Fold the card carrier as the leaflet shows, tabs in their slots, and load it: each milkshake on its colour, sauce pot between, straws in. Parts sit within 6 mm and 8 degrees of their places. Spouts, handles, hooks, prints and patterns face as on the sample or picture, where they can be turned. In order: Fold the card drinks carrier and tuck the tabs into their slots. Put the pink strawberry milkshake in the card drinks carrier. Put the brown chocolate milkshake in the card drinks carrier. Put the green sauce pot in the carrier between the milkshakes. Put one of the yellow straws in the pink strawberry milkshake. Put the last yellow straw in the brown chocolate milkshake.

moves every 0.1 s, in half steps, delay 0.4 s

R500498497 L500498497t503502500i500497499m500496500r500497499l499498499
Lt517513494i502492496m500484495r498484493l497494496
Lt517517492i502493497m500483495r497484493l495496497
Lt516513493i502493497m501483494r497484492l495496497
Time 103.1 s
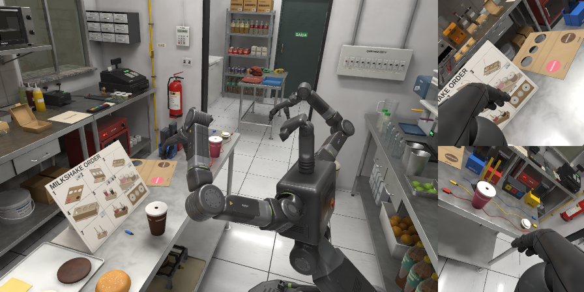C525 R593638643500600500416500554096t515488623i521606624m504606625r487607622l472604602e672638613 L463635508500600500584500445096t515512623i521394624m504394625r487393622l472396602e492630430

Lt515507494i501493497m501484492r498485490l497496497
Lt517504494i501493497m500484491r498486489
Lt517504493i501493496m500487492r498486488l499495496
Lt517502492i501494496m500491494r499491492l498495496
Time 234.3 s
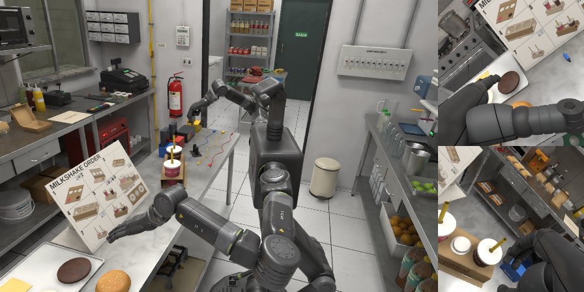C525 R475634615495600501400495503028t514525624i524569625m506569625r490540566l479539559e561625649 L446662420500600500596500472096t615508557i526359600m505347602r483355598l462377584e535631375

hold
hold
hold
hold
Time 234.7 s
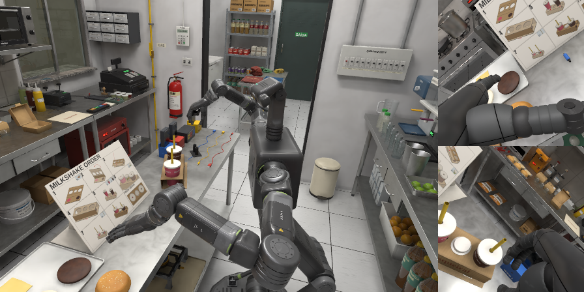C525 R474634615495600500400495503028t514525624i524569625m506569625r490540566l479539559e561625649 L446662420500600500596500472096t615508557i526359600m505347602r483355598l462377584e535631375

hold
hold
hold
hold
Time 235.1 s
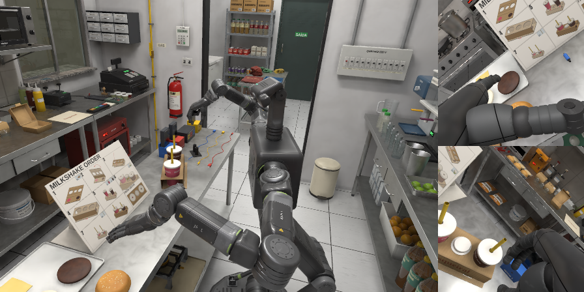C525 R474634615495600500400495503028t514525624i524569625m506569625r490540566l479539559e561625649 L446662420500600500596500472096t615508557i526359600m505347602r483355598l462377584e535631375

hold
hold
hold
hold
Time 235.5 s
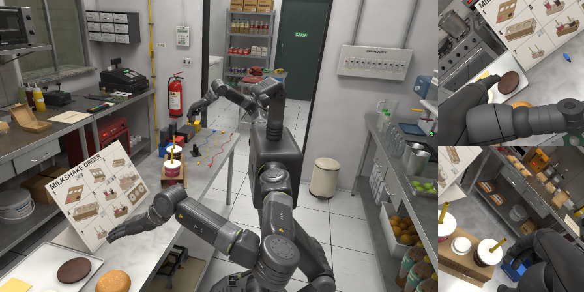C525 R474634615495600500400495503028t514525624i524569625m506569625r490540566l479539559e561625649 L446662420500600500596500472096t615508557i526359600m505347602r483355598l462377584e535631375

done
